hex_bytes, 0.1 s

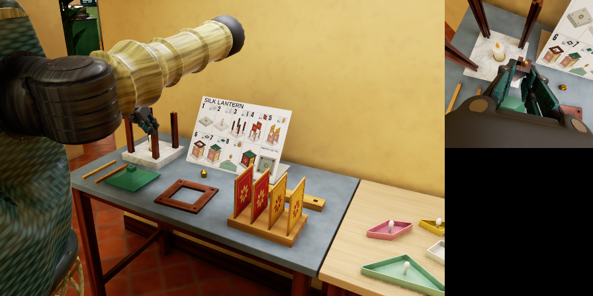R -291 530 1398, 30 80 53, 87 0 -49, 21. Base. Camera 718, 0 41 91, 100 0 0

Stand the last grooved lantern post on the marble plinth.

7EF802813800800800FF5800800800
